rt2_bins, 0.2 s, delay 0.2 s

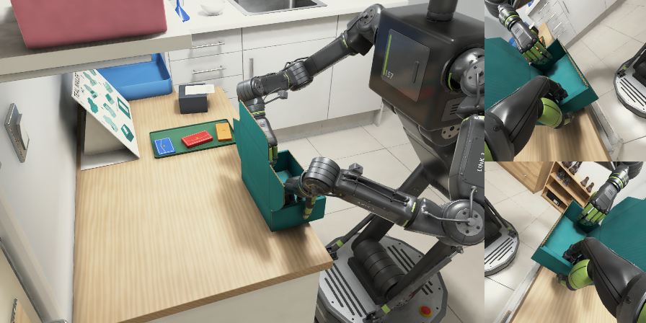R 432 -122 853, 0 -1 -100, -2 100 -1, 24, tips 15 27 124, 21 67 125, 4 66 125, -13 67 122, -27 69 109. L 424 114 849, 0 0 -100, -2 100 0, 24, tips 15 -28 124, 21 -67 125, 4 -67 125, -13 -66 121, -27 -69 109. Base. Camera 802 831 1589, -23 -78 -59, -95 31 -3

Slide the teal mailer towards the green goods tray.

0 128 128 128 128 128 128 207 128 131 128 128 124 128 128 124 127 128 124 128 128 124 128 129 128 129 128 128 128 208 128 125 128 128 132 128 128 132 128 128 131 129 127 132 128 128 128 128
